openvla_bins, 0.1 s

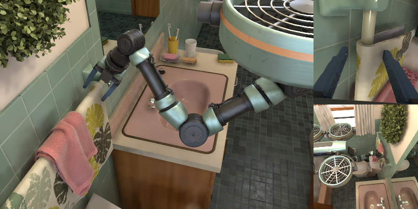R -201 -43 945, -54 52 66, 79 58 19, 60. Camera 1781, -1 -76 -65

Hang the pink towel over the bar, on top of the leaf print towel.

130 126 126 128 128 128 192
